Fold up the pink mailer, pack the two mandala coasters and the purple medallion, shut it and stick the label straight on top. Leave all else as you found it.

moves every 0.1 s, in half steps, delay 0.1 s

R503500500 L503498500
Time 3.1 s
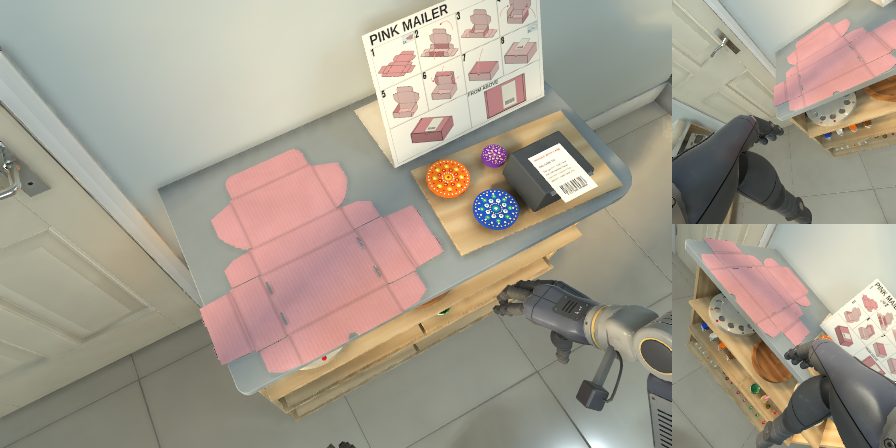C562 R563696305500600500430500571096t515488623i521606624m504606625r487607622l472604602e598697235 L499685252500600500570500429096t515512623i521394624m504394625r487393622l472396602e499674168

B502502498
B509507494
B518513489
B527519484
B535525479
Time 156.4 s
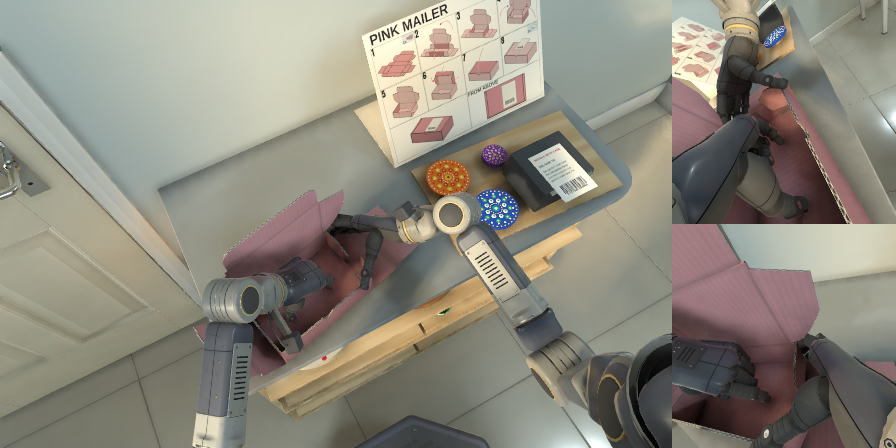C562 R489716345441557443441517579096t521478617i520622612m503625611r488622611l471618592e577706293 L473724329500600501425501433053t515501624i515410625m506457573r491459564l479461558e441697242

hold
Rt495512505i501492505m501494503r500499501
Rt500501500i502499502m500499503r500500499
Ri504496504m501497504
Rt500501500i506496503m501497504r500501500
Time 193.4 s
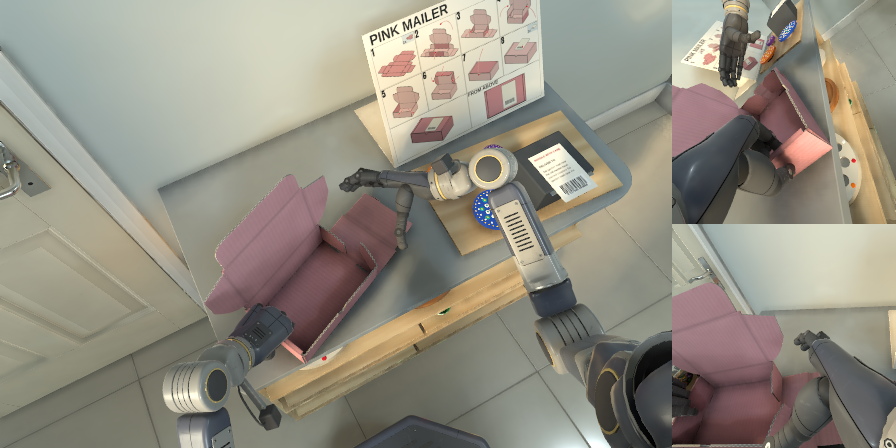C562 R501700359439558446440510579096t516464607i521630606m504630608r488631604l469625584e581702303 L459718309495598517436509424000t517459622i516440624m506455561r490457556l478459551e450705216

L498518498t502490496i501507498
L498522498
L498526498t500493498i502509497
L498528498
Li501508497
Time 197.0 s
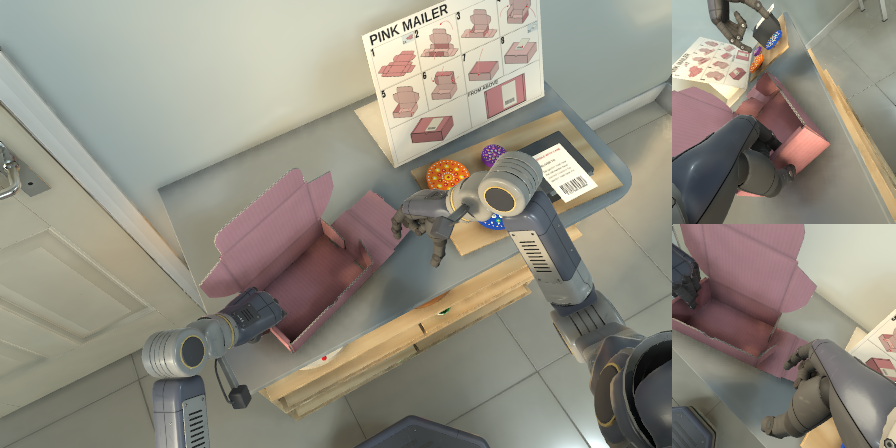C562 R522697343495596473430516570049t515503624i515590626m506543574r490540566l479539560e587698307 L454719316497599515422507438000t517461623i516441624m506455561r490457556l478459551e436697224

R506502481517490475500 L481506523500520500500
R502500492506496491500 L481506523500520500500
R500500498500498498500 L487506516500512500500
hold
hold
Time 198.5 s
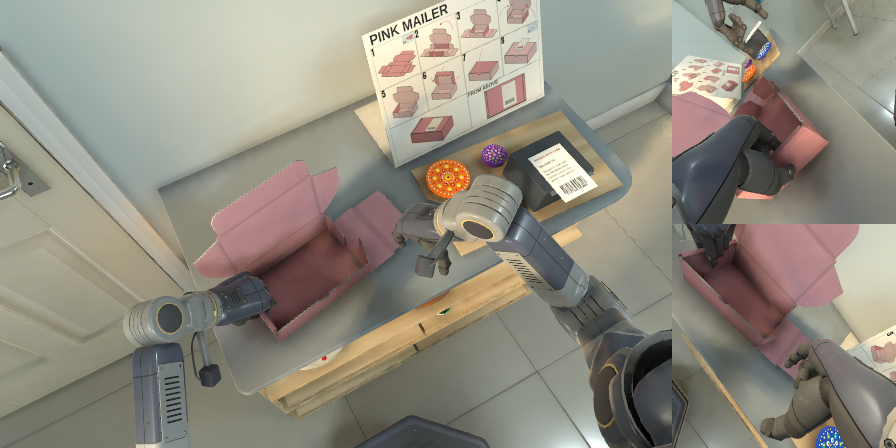C562 R524698340515598486428521566051t515502624i515592625m506543574r490540566l479539560e588695312 L449719322499599515413507452000t516460623i516440625m506455562r490457556l478459551e430691232

Lt499493497i502509497
Lt499497499i500503499
Lt500501500i500499500
Lt500502500i499498500
L502500498t500503500i500497500
Lt500504500i500496500
Lt499515500i499488500m500499503r500500503l501502502
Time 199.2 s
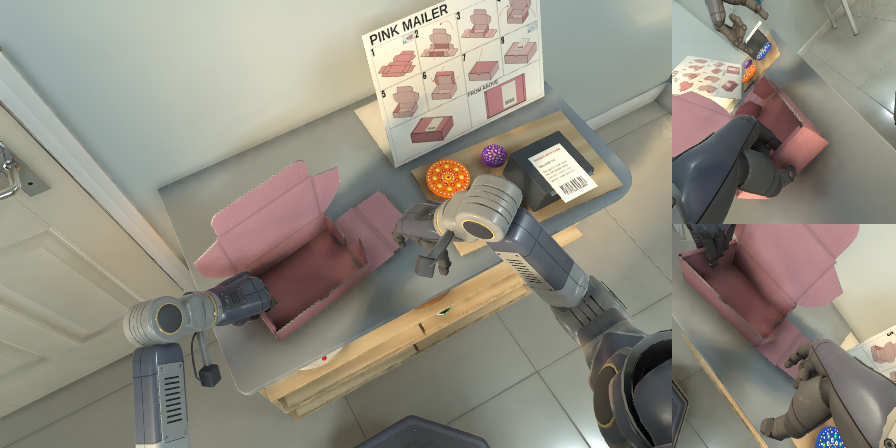C562 R524698340515598486428521566051t515502624i515592625m506543574r490540566l479539560e588695312 L449719322499599515413507452001t516463623i515438625m506455562r490457556l478459551e430691232

Lt499515501i499491501m500500506r500501504l501502505
Lm500502510r500502507l501502505
Li500499500m500501508
Lt500502500m500500507r500500503l500500502
Lm500499508r500500502l500500502
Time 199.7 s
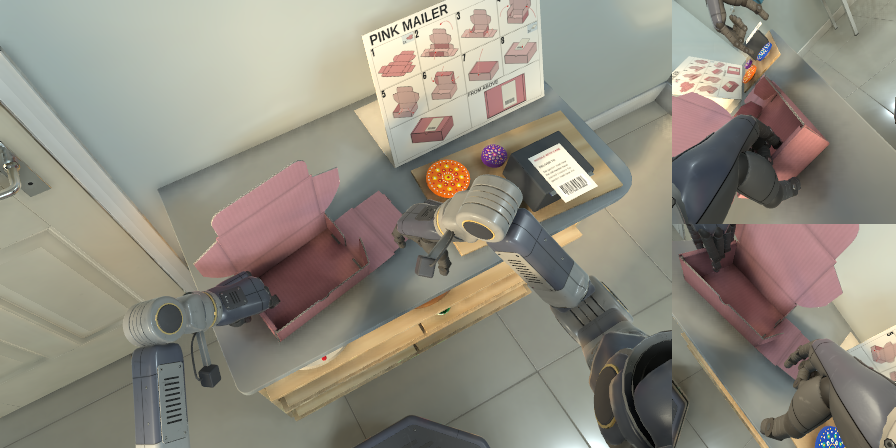C562 R524698339515598486428521566051t515502624i515592625m506543574r490540566l479539560e588695312 L449718322499599516413507452021t515478624i515427626m506457569r490459563l479461556e430691232

Lt500501500m500499509r500500502
Lm500499509l500500502
Lm500498509r500501501
Lm499497509r500501501
L502506500498500502500
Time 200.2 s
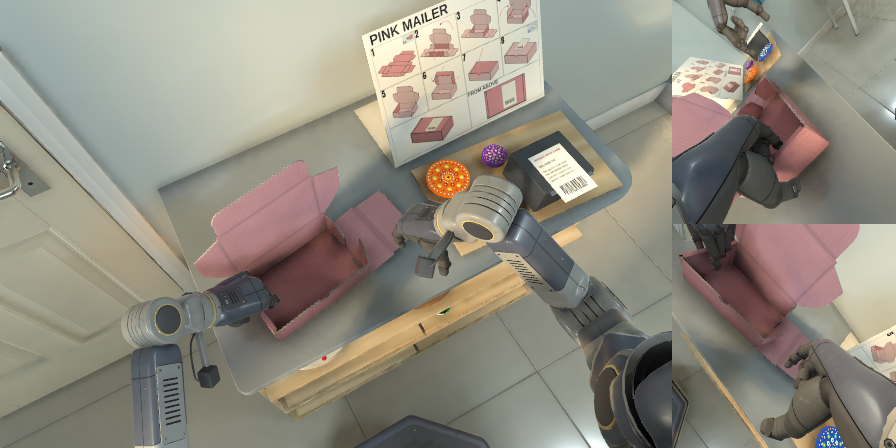C562 R524698339515598486428521566051t515502624i515592625m506543574r490540566l479539560e588695312 L449718322499599516413507452022t515479624i515427625m507458573r490459565l478461559e430691232

L506484501495492507500
L512456502489480514500m500497506
L512440502489478516500
L510442500491480515500m500502497
L506462499494488509500m500503496
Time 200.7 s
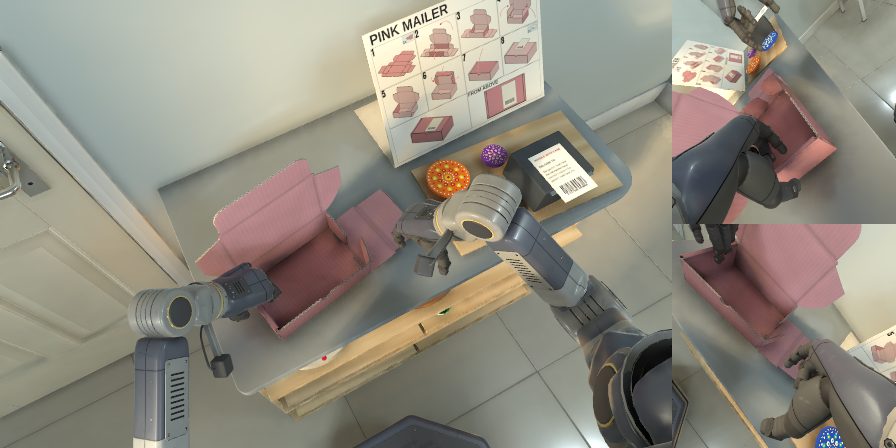C562 R524698340515598486428521566051t515502624i515592625m506543574r490540566l479539560e588695312 L450710323490599510418497442024t515479624i515427625m506455581r490460566l478461559e427688235

Lm500502496
hold
Lm500500498
R500500500 L504498501500500498500
R495502505500498500500 L529488520498498489500
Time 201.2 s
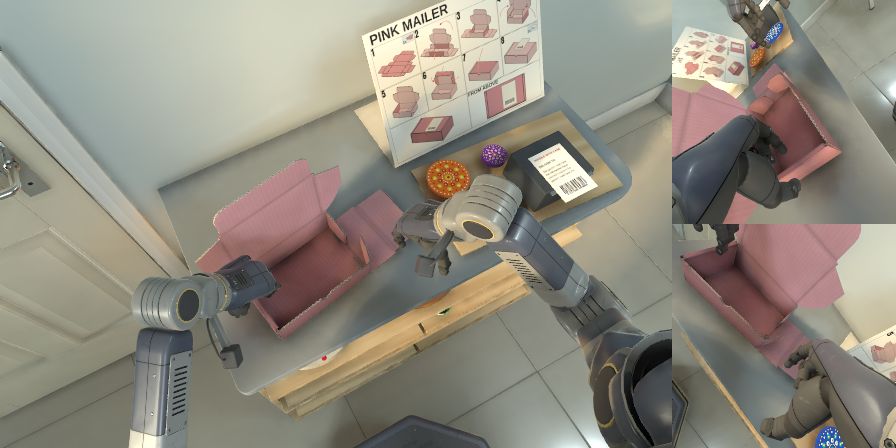C562 R524698340515598486428521566051t515502624i515592625m506543574r490540566l479539560e588695312 L451705323485599506422492438022t515479624i515427625m506457577r490460566l478461559e425685238

R487506512500494500500 L556482544496498479500m500499499
R477508522500490500500 L560514549494498478500e515494548
R472510529502488500500 L549556540493498484500m500499499
R470514529502486500500 L530584524495498493500
R471518525500486500500 L513590509498498500500
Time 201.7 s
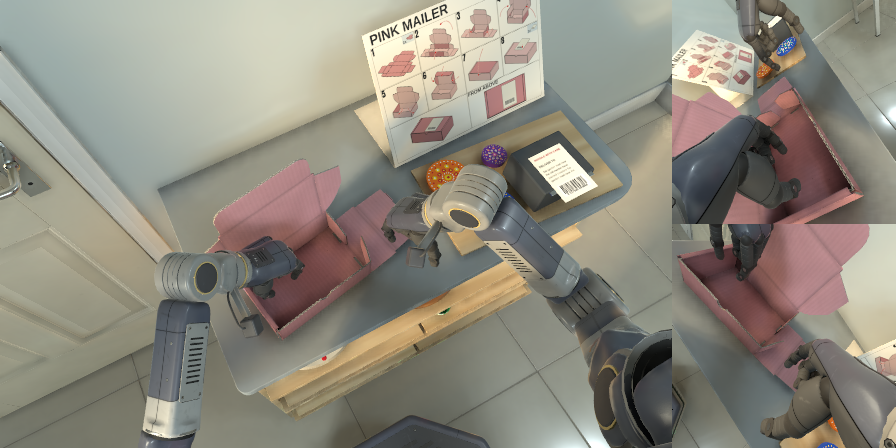C562 R519700345517598487424521561051t515502624i515592625m506543574r490540566l479539560e586693315 L463709332500600501422501437023t515479624i515427625m506456575r490460566l478461559e428685247

R480524516500492500500 L502566498500500502500
R488528508 L500536498
R495530503 L500520498
R498532500502500502500 L500518498
R498532500 L500518498i500499500
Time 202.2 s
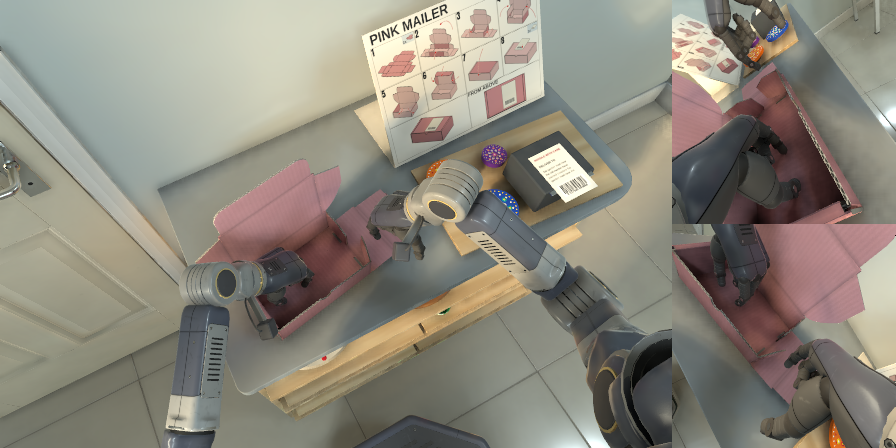C562 R514707349518598488420522556051t515502624i515592625m506543574r490540566l479539560e584694314 L465724334500600500423500437023t515480624i515428625m506456574r490460566l478461559e433690246

R494530501 L500520498
R473520501 L500524498
R451506498 L499528496i500498501
R443500489 L499528496t500497500i500500501
R446500475e474490519 Lt500492499i500505499m500500498r500500498l501500499
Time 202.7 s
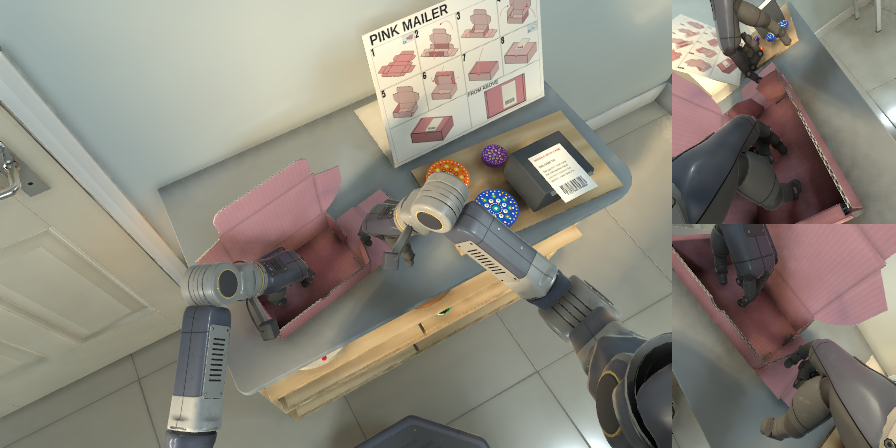C562 R508713349517598488420521556051t515502624i515592625m506543574r490540566l479539560e582695313 L465724334499600501423500437024t515481624i515428625m506456574r490460566l478461559e433690246

R457500459 Lt501487498i501510498m500500497r500500497l501500497
R469500449 Li501509498m500500497r500500497
R484500446 Lt500489499i501507499m500500497r500500497l501500497
R498500451 Lt500493500i500500501m500500497r500500497
R502502468 L504526499500500498500t499495500i499496501m500500497r500500497l500499498
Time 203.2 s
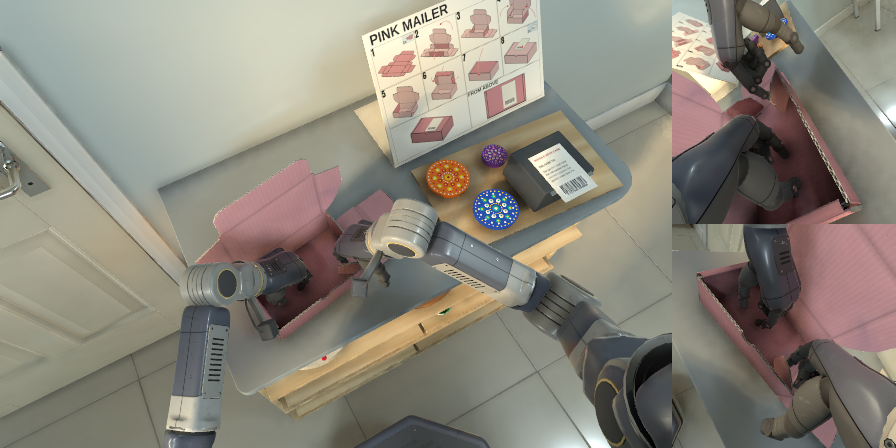C562 R498713338517598489420521556051t515502624i515592625m506543574r490540566l479539560e576696314 L464724334499600500423499437017t516478623i516436623m506456571r490460562l479461556e433689246

Lt499497500i499495501m500500497r500499498
R499500516 Lt499498500i499493501
R496494538 Li499493502m500500501r500499500
R505468548498496500500 Lt499499501i499492502r500499502l500500501
R512440551500492502500 L503526496m500500503r500500502l500500502
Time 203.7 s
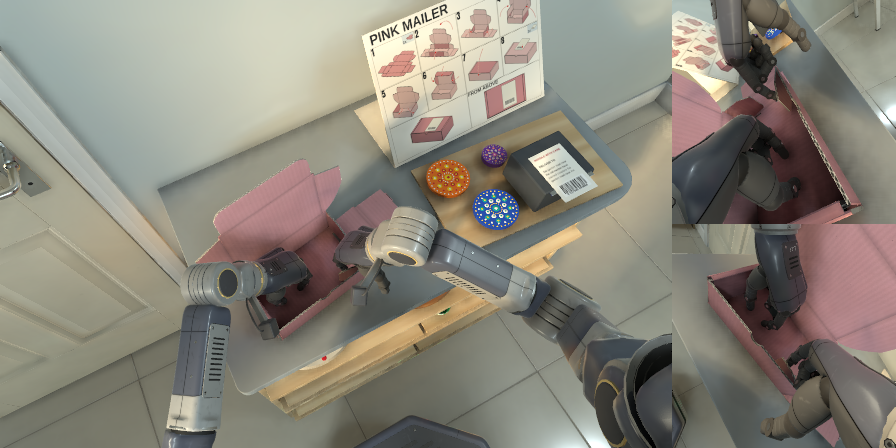C562 R498713337517598488420521556051t515502624i515593625m506543574r490540566l479539560e576696314 L464724334499600500423499436017t516479623i516436623m506456567r490459560l479460554e433689246

R515446546500474508500 Lt499499501r500500502l500500502
R516470540499452514500 Lm500500503r500500502l500500502
R518488540501442516500e530484512
R518492544501442516500 Lt499500500r500500502l501501502
R518494544501442516500 Li499493501m500500501
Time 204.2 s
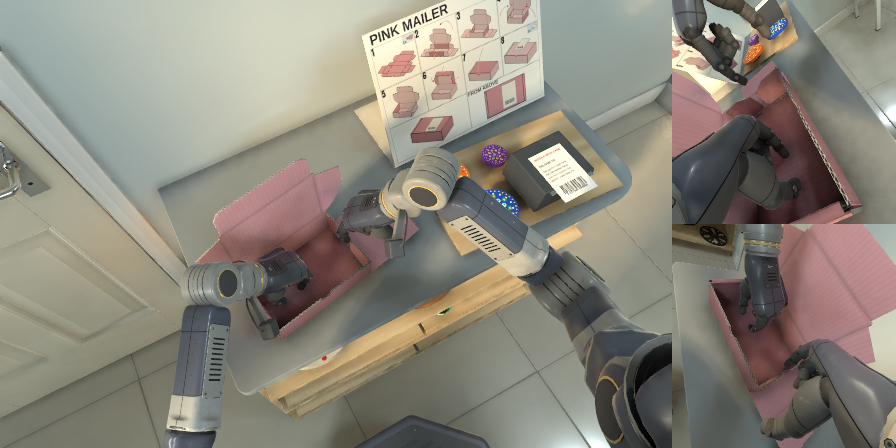C562 R502702350512599493405513527051t515502624i515593625m506543574r490540566l479539560e580689321 L464724334499600500423499436018t516479624i516435624m506457571r490459563l478460557e433689246

R518494542501440516500
R518494544501440516500 Li499492502m500500501
R518494544501442516500
R518494544501442516500
R516494542501444516500
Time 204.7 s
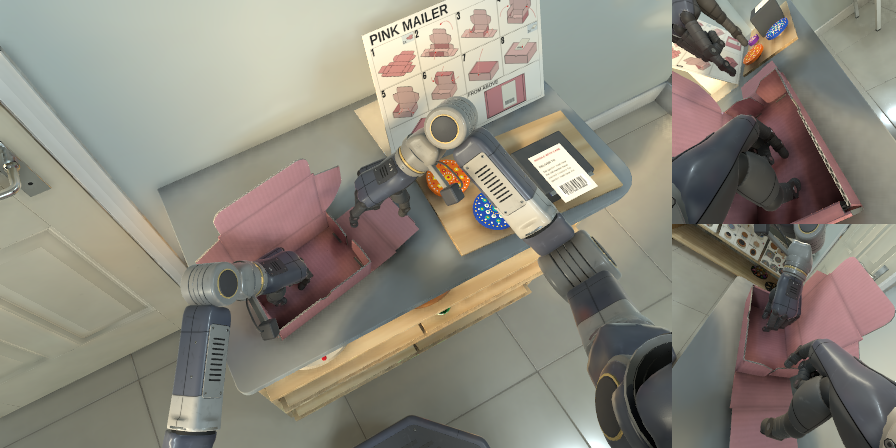C562 R506701362499600496404498472051t515502624i515593625m506543574r490540566l479539560e581682327 L464724334499600500423499436019t516479623i516435624m506457572r490459564l479461558e433690246

R509496526500462512500
R502500509
hold
hold
hold
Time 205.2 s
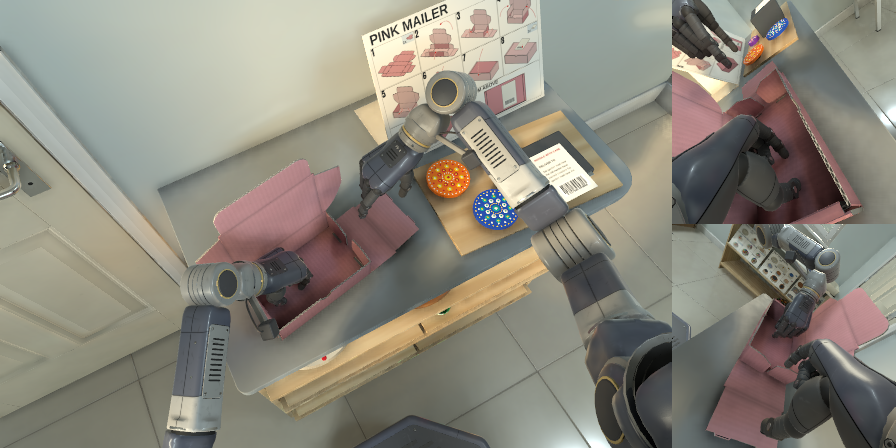C562 R508700367491599495416490447051t515502624i515593625m506543574r490540566l479539560e578676332 L464724334499600500423499436019t516479623i516435624m506457572r490459564l479461558e433690246

hold
R502502502
hold
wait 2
R503514505t500503498i500493493
R508528512t500509492i500487484
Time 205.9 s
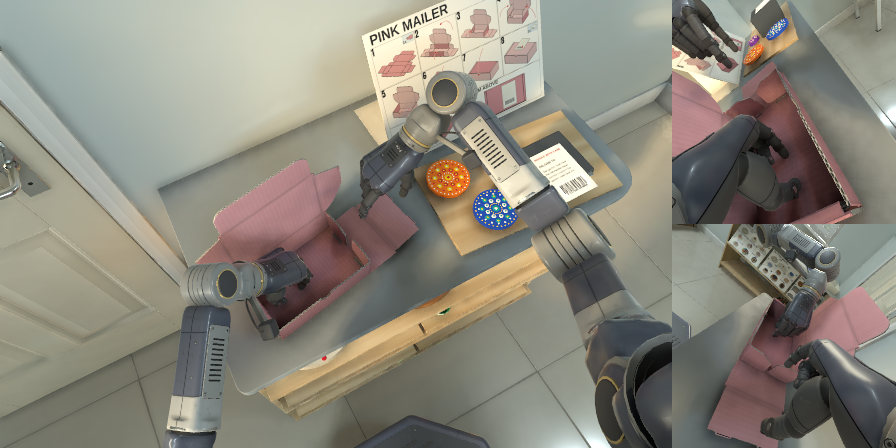C562 R509700368492600495416490447051t515502624i515593625m506543574r490540566l479539560e578676332 L464724334499600500423499436019t516479623i516435624m506457572r490459564l479461558e433690246

R511540516t501513483i501488484
R513546519t500510485i500497493
R512552521t499503492i500498497
R514552521t499499500i500499499
R515550519t500504501i501493497m500500498r500500498l500500498
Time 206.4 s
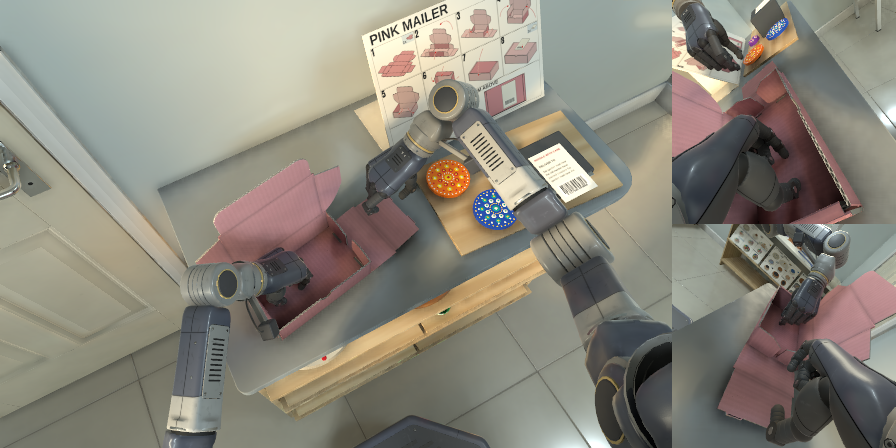C562 R512711372491599495416490447030t516516608i516579610m506543574r490540566l479539560e577677331 L464724334499600500423499436019t516479623i516435624m506457572r490459564l479461558e433690246

R511544516t500503499i500499500m500500499r500500499l500500499
R506538509t501509496i501494498m500500498r500500498l500501498e500498502
R501532504t501499498i500503500m500500501r500500501l500500501
R502520502t500497499
R500508500
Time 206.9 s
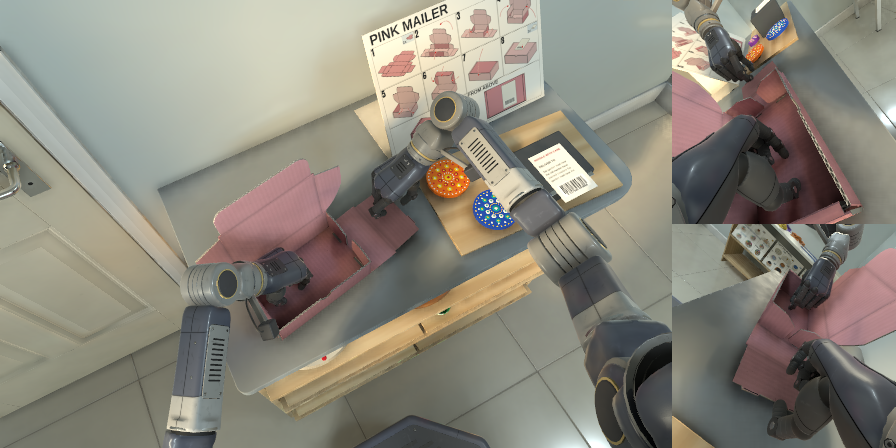C562 R514722376492599495416490447022t516521606i517573607m506543573r490540565l478539558e577677331 L464724334499600500423499436019t516479623i516435624m506457572r490459564l479461558e433690246

hold
Rl501500500
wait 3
R498498500
hold
hold
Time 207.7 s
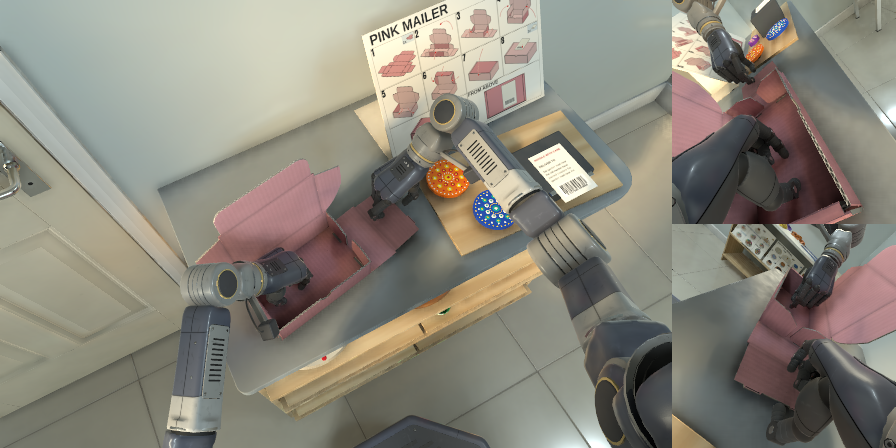C562 R514723376492600495416490447028t516517607i516577607m506543574r490540566l479539560e577678331 L464724334499600500423499436019t516479623i516435624m506457572r490459564l479461558e433690246

hold
R502516500491500513500
R502528500485500524500
R491522492488500518500 L503526496498500500500
R480506486
R484492489
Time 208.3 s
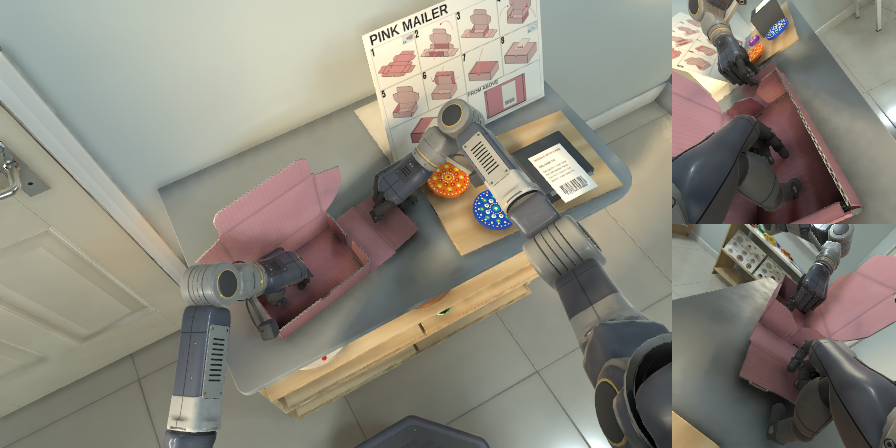C562 R513727375480597487418477448028t516517607i516577607m506543574r490540566l479539560e575679330 L464724334499600500423499436019t516480623i516436624m506457572r490459564l479461558e433690246

R493482495502500498500
R496480497509500487500
R493482496515500476500
R489476494512500482500
R488474489
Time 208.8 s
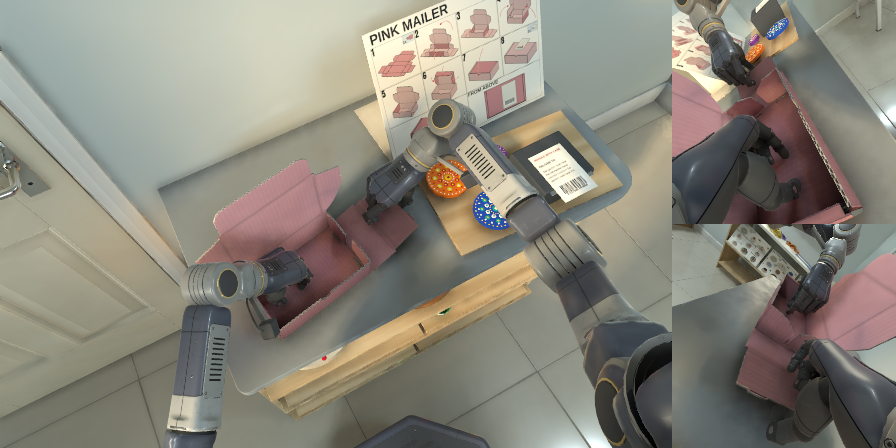C562 R511723373489599493416487447028t516517607i516577607m506543574r490540566l479539560e576679330 L464724334499600500423499436019t516480623i516436624m506457572r490459564l479461558e433690246

R493484493
hold
hold
R487488491
R477478483
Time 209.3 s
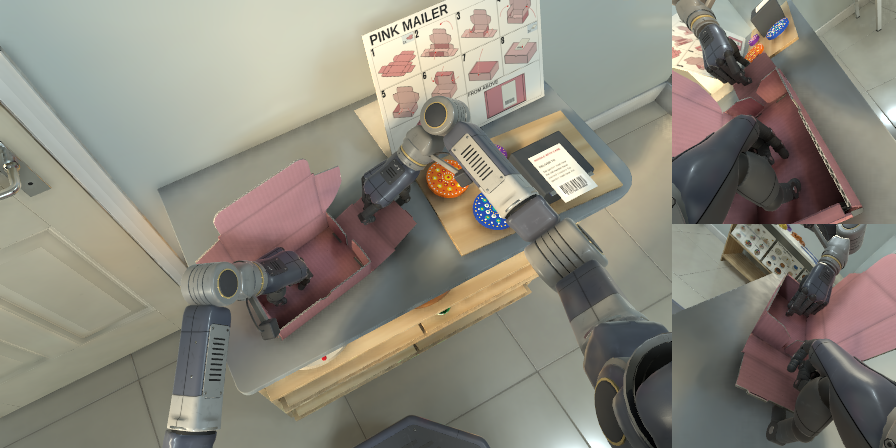C562 R509719372492600495416491447028t516517607i516577607m506543574r490540566l479539560e576679330 L464724334499600500423499436019t516480623i516436624m506457572r490459564l479461558e433690246

R478488477494494509500
R481504474486490518500t501501500
R479504473489492514500
R474492476
R474476478e498498502
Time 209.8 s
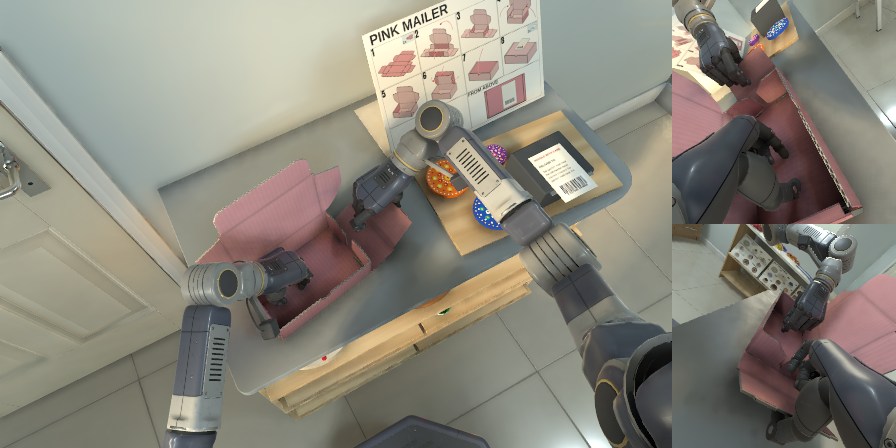C562 R503717366484598488420480444028t516517607i516577607m506543574r490540566l479539560e574681328 L465724334499600500423499436019t516480623i516436624m506457572r490459564l479461558e433690246

R474464478e499494506
R472462478e495494505
R468466475t500500499
R464472475
R463478472t499500499
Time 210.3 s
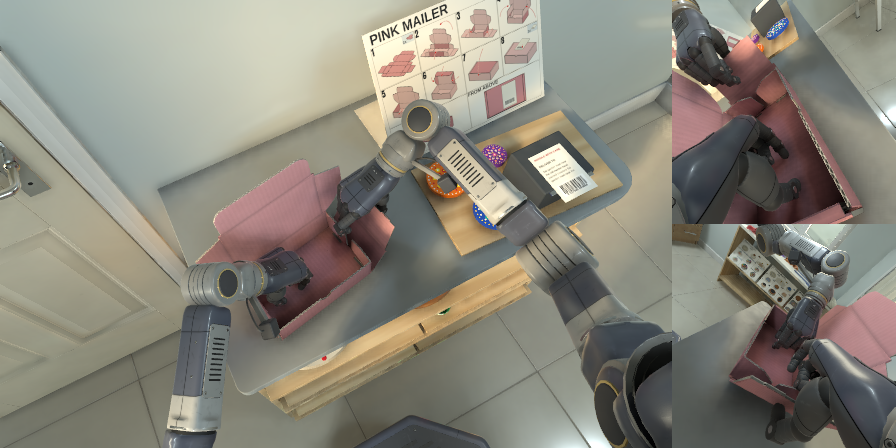C562 R496708360484598488420480443028t517517607i516577607m506543574r490540566l479539560e572680329 L464724334499600500423499436019t516480623i516436624m506457572r490459564l479461558e433690246

R463484472
R463492472500500502500
R461498472497500505500t499500500
R461502472492500509500
R461510470489500512500
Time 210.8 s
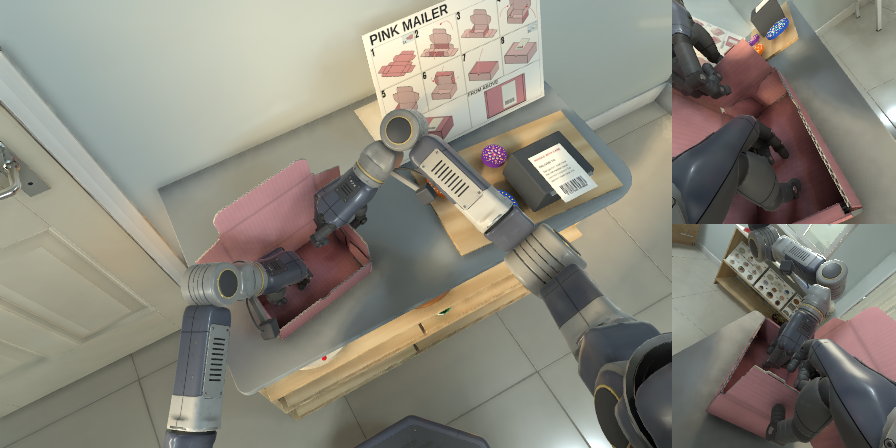C562 R486704352482598488420478443030t516515607i516577607m506543574r490541567l479539560e568681328 L465724334499600500423499436019t516480623i516436624m506457572r490459564l479461558e433690246

R461520470489500516500t499506498 L501526496498502500500
R468526475487500516500t499509497
R485512491489500512500
R512476511497502505500t500502499 L501526496
R537442528502500498500
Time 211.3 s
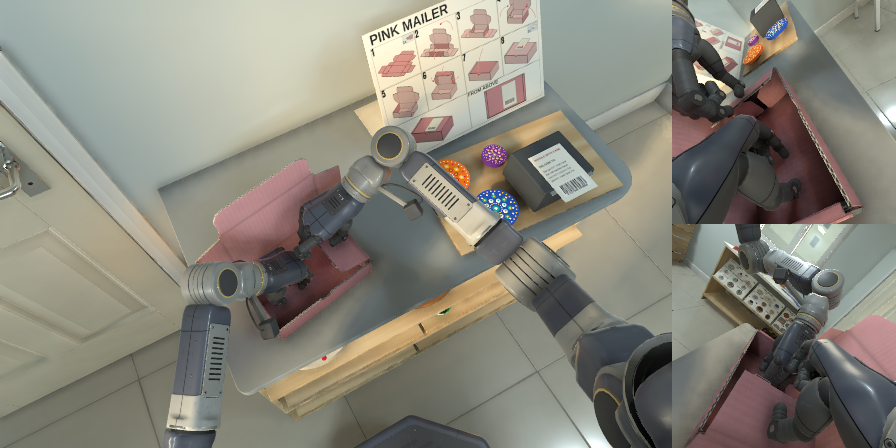C562 R478706346471594479424465446026t515519606i516577607m506543574r490540566l479539560e565685325 L464724334499600500423499436019t516480624i516435624m506457573r490459564l479461558e433689246

R560438545507500495500e529466528
R575454554509498498500t501499500e538468526
R588474558509496504500
R592488559510496510500t501498501
R583492553508496512500t500498501
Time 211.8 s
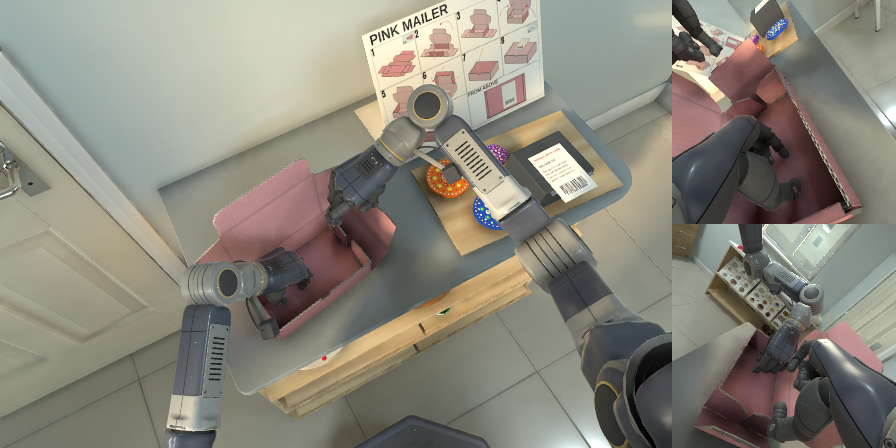C562 R495694358471595485424468443026t516519606i516577607m506543574r490540566l479539560e573679330 L465724334499600500423499436019t516480624i516435624m506457573r490459564l479461558e433689246

R569496544506496509500
R540498526505498505500
R513500509
hold
hold
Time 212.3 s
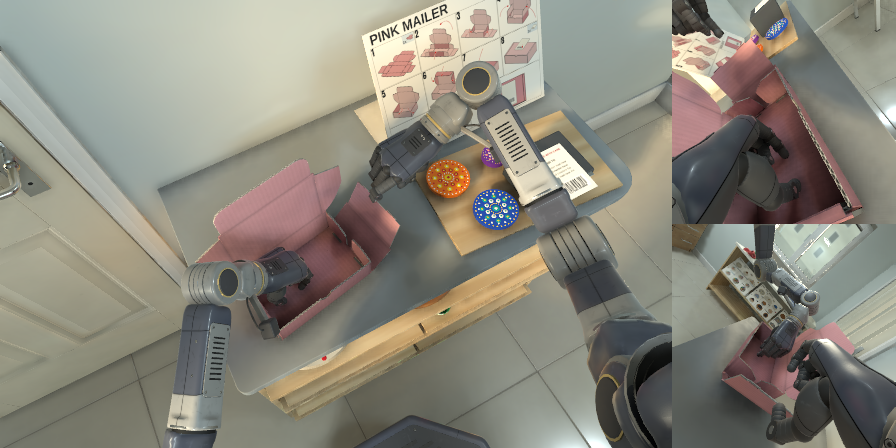C562 R510692368464593490428466439028t516517607i516577607m506543574r490540566l479539560e580678330 L465724334499600500423499436019t516480624i516435624m506457573r490459564l479461558e433689246

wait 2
Rt501498504i499503506
Rt502491512i498512514
Rt501481516i499522515
Rt499476512i500523509
Rt499482504i501513502
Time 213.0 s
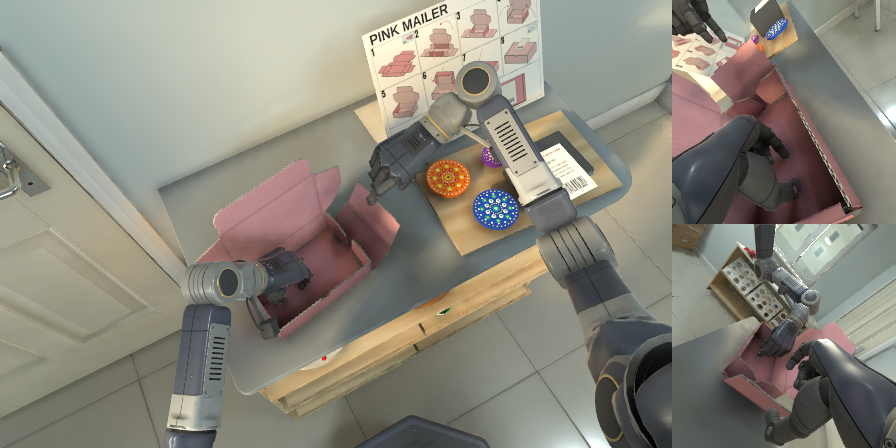C562 R510692368465593490428466439045t518507619i514592622m506543574r490540566l479539560e579678330 L465724334499600500423499436019t516480624i516435624m506457573r490459564l479461558e433689246

Rt499491500i501505500
Rt498496499
Rt499498499
R500500502t499507501i499496501
R502500502t500516501i499489501
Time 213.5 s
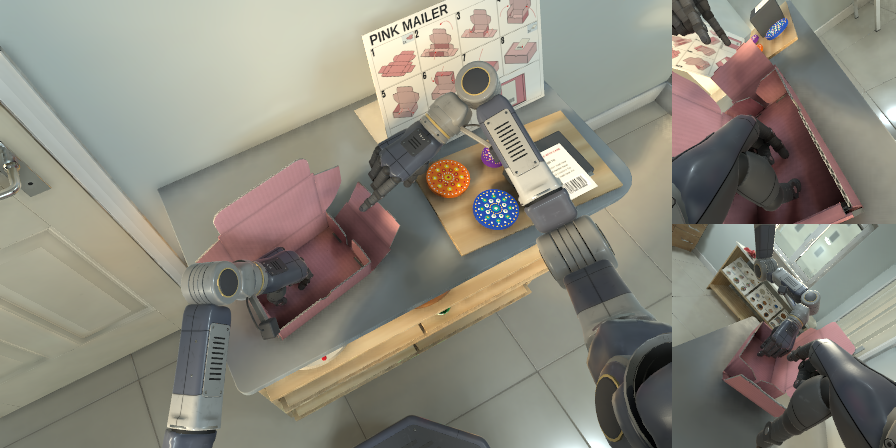C562 R510692368465593490428466439071t515489623i516606624m506543574r490540566l479539560e579678330 L465724334499600500423499436019t516480624i516435624m506457573r490459564l479461558e433689246

R503502505500500498500t500516501i500488501
R507504505t500512500i500487500
R507504505502500498500t500512500i500487500
R509504508503500496500t500514500i500487500
R511502508i500487500
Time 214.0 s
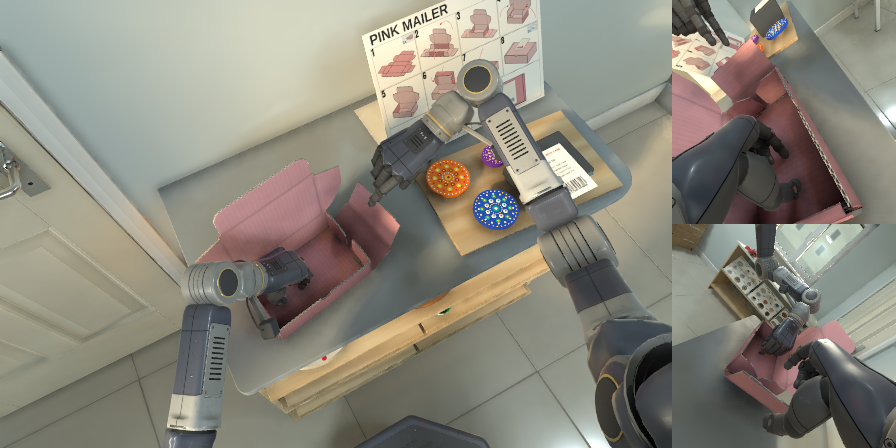C562 R511693369466594491428468439041t515509624i515587625m506543574r490540566l479539560e580677331 L465724334499600500423499436019t516480624i516435624m506457573r490459564l479461558e433689246

R513504509502500498500t500503500i500495500
R512504511503502496500t500501500i500495500
R512504511503502496500t500502500
R514506511503500496500t500502500i500496500
R514506511503500496500t501511498i501489498m500500498r500500498l500500498
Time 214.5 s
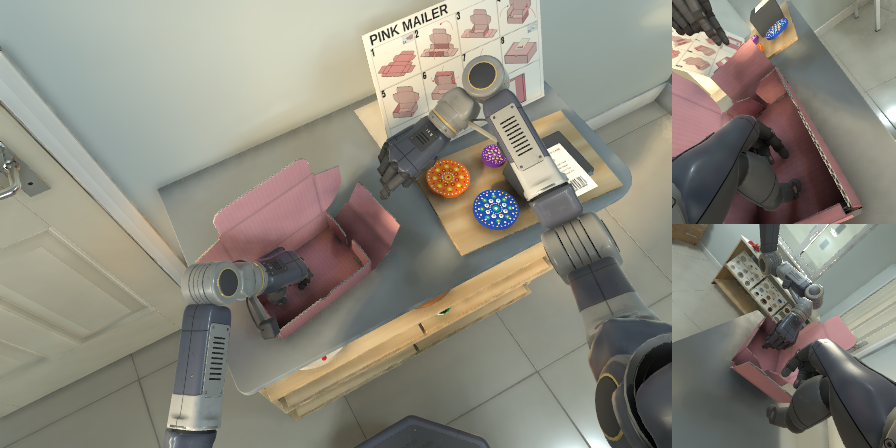C562 R515694372469595493426471439025t515519625i515575625m506543574r490540566l479539560e581676331 L465724334499600500423499436019t516480624i516435624m506457573r490459564l479461558e433689246

R514504511503500496500t500504500i500496500m500500501r500500499l500500499
R514504511503500496500t500498500i500503500m500500501r500500501l500500501e509490504
R512506511503500496500i499506501r500500501l500500501e509490504
R510504510
R509506508501502496500t500499500
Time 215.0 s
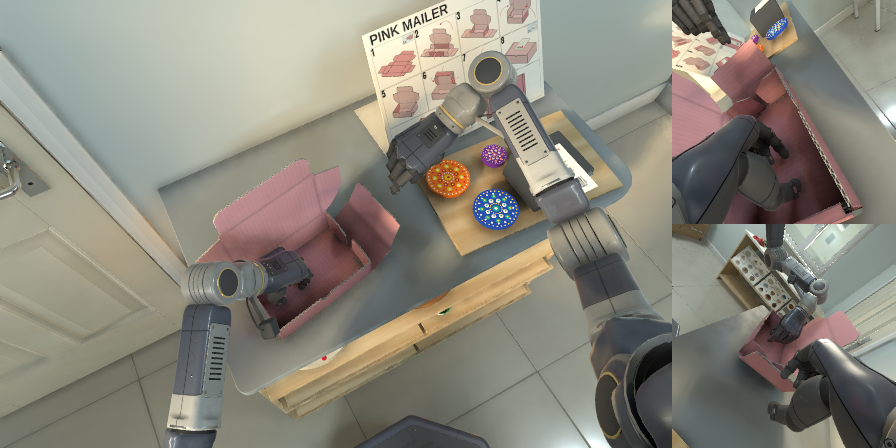C562 R519695375472596495425475438022t515521624i515572625m506543574r490540566l479539560e583674332 L465724334499600500423499436019t516480624i516435624m506457573r490459564l479461558e433689246

R502522502
R495540497
R493548495
R491544492
R480520486502500498500
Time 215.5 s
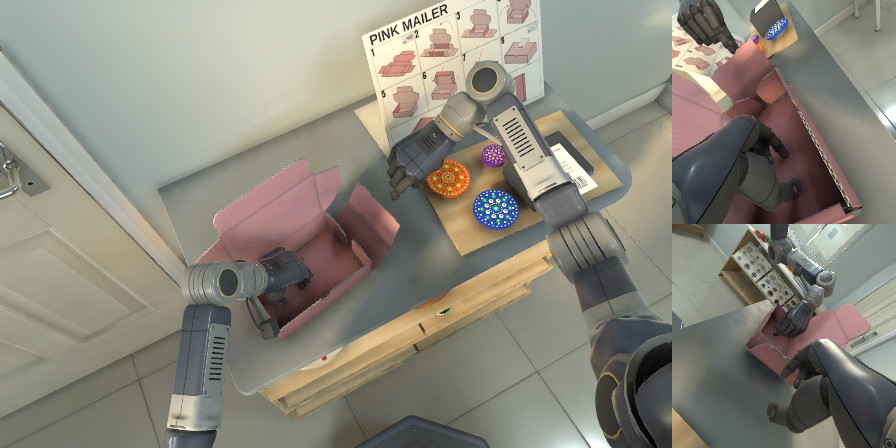C562 R519703375473596496424476439023t515520624i515574625m506543574r490540566l479539559e583676331 L465724334499600500423499436019t516480624i516435624m506457573r490459564l479461558e433689246

R470496478
R466486475503500496500
R466486475503500496500
R465484473505502495500
R465482473508502491500e496500501
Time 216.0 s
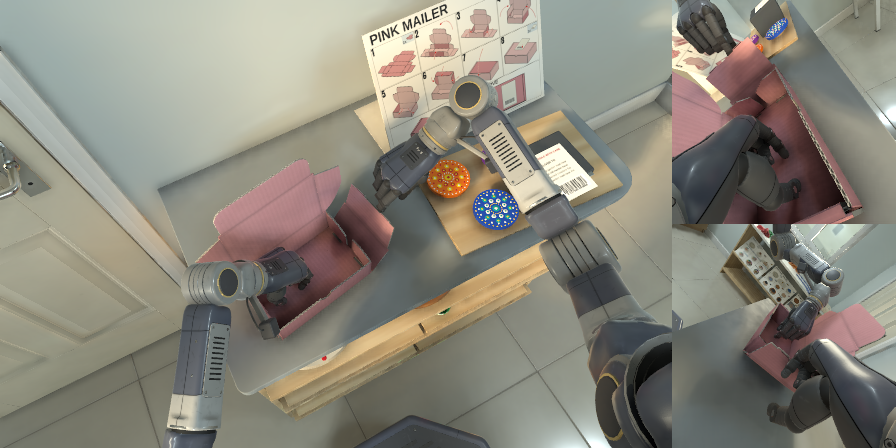C562 R512703370475597498424480438023t515520624i515573625m506543574r490540566l479539559e581680329 L465724334499600500423499436019t516480624i516436624m506457573r490459564l479461558e433689246

R465480473508502489500
R465480473506502489500
R465486473506502491500
R463492472508502491500
R463494472508502489500
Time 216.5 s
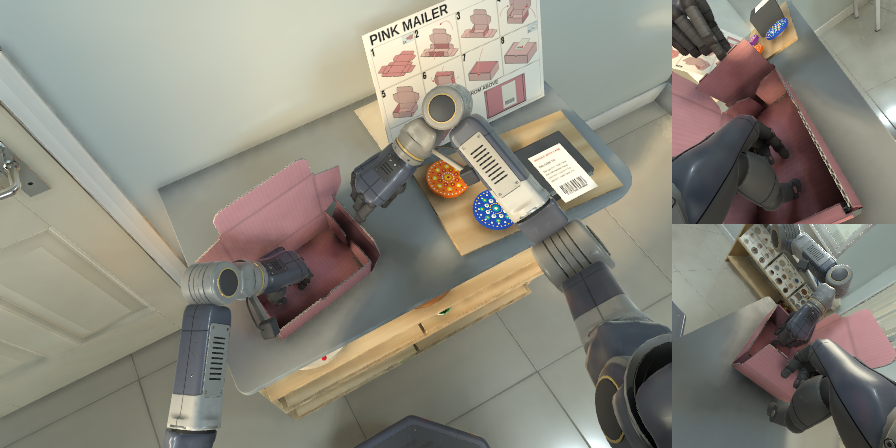C562 R503698362484599505421491439023t515520624i515573625m506543574r490540566l479539559e578679329 L465724334499600500423499436019t516480624i516436624m506457573r490459564l479461558e433689246

R464498475506500491500
R475512483497498504500
R487528491489498514500
R495536495483498523500
R493538495480496529500
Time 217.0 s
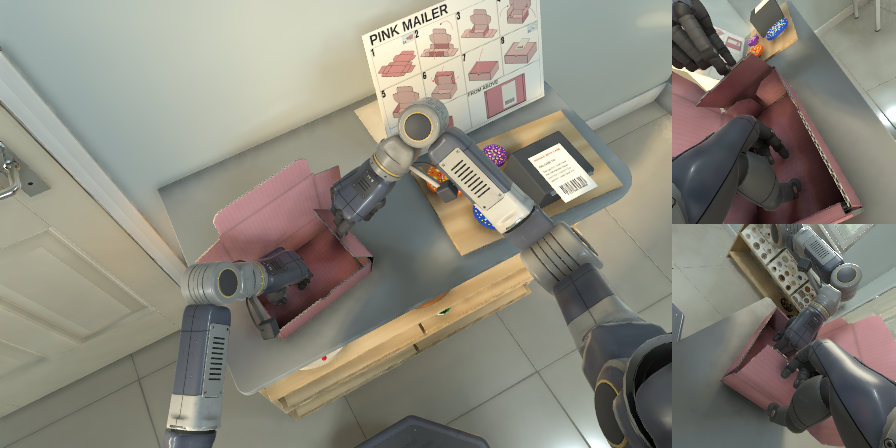C562 R495700356485599506421492439023t515520624i515573625m506543574r490540566l479539559e575681328 L465724334499600500423499436019t516480624i516435624m506457573r490459564l479461558e433689246

R491538494478494528500i500501500
R489540494478494526500
R491538494486496520500
R491532492494498509500
R489530492503500495500e503504496
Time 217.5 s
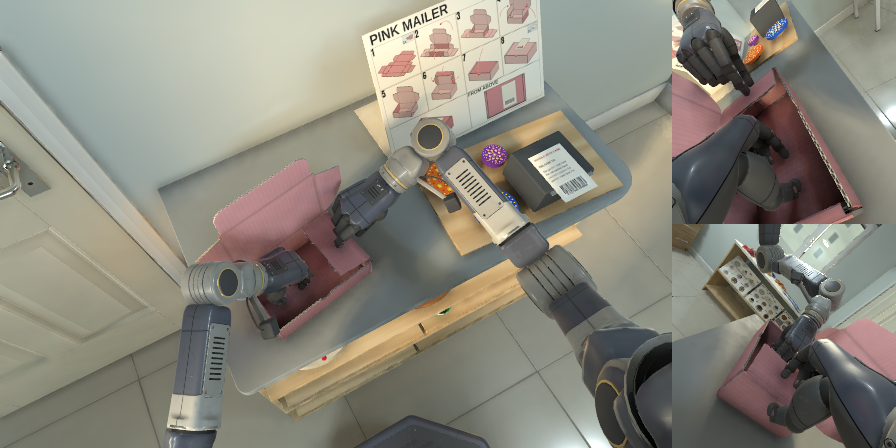C562 R492710354462592487430462440023t515520624i515572625m506543574r490540566l479539559e574688322 L465724334499600500423499436019t516480624i516435624m506457573r490459564l479461558e433689246

R489528494511502486500
R493516496511502488500i501500501
hold
hold
Ri500499500
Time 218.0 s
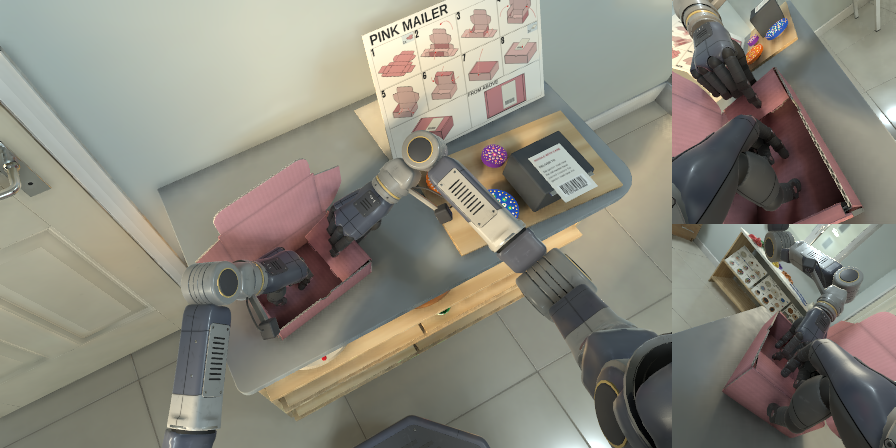C562 R490715353467594492427470439024t515520624i515575626m506543574r490540566l479539559e574689321 L465724334499600500423499436019t516480624i516435624m506457573r490459564l479461558e433689246

R500504500t500506500i500492499
R502506500501500496500t500508499i500490498m500500498r500500498l500500499
R502508502504502493500l500500498
R501510504505502493500t501507499i501491498m500500498r500501498
R503510505505500493500m500500498
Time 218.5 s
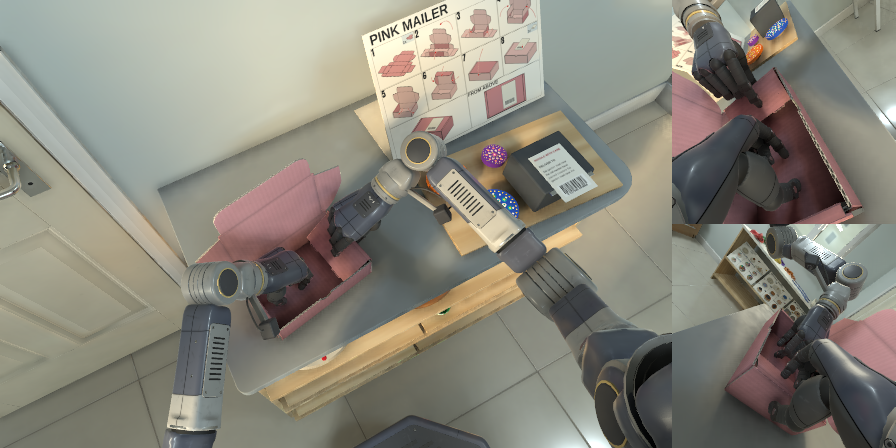C562 R491716353470595494426473439019t515523624i515572625m506543573r490540564l478539558e574689322 L465724334499600500423499436019t516480624i516435624m506457573r490459564l479461558e433689246

R503510505505500493500r500500499l501501499
R503508505505502493500i501492499r500500499
R503508505505502493500
R502506502505502493500
R500504502505502493500t500501500
